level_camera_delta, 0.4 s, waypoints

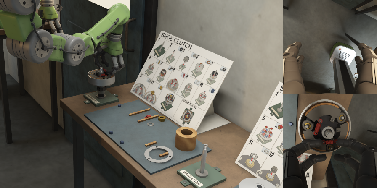R -109 642 1559, -17 98 12, -78 -21 59, 28, tips 19 -22 131, 18 21 131, -18 16 129, -18 -16 128. L -403 594 1815, 0 100 0, 82 0 -58, 126, tips 18 74 147, 18 -74 147, -18 -74 147, -18 74 147. Base. Camera 762, 2 43 90, 100 -5 0

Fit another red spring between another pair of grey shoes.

R502503500497493495485t500504498i500494498m500500500r500500500 L500500500 B500500500
